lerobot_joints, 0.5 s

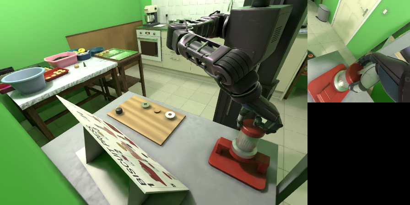R joints 92 -3 -97 74 123 -60 -55, 402 205 1015, 0 0 -100, -54 84 0, 53, tips 12 7 105, 21 73 105, 5 74 105, -8 34 51, -18 33 46. Torso joints 699. Base. Camera 789 268 1327, -47 -66 -58, -78 62 -7
{"j1.pos": 92.0, "j2.pos": -3.3, "j3.pos": -96.5, "j4.pos": 73.8, "j5.pos": 123.4, "j6.pos": -60.4, "j7.pos": -55.2, "grip.pos": 66, "thumb_x.pos": 11.8, "thumb_y.pos": 7.3, "thumb_z.pos": 105.0, "index_x.pos": 20.5, "index_y.pos": 72.9, "index_z.pos": 105.4, "middle_x.pos": 5.3, "middle_y.pos": 73.6, "middle_z.pos": 105.2, "ring_x.pos": -7.9, "ring_y.pos": 33.5, "ring_z.pos": 50.8, "little_x.pos": -17.7, "little_y.pos": 32.8, "little_z.pos": 46.1, "t1.pos": 699.2, "forward.pos": 0.0, "left.pos": 0.0, "turn_left.pos": 0.0}

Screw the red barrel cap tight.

{"j1.pos": 106.1, "j2.pos": 0.5, "j3.pos": -110.4, "j4.pos": 99.5, "j5.pos": 81.3, "j6.pos": -35.3, "j7.pos": 36.1, "grip.pos": 48, "thumb_x.pos": 14.7, "thumb_y.pos": 26.4, "thumb_z.pos": 102.9, "index_x.pos": 19.3, "index_y.pos": 61.1, "index_z.pos": 104.5, "middle_x.pos": 5.2, "middle_y.pos": 64.6, "middle_z.pos": 104.3, "ring_x.pos": -7.9, "ring_y.pos": 33.6, "ring_z.pos": 48.2, "little_x.pos": -17.7, "little_y.pos": 33.8, "little_z.pos": 43.5, "t1.pos": 697.1, "forward.pos": 0.0, "left.pos": -0.1, "turn_left.pos": 0.0}
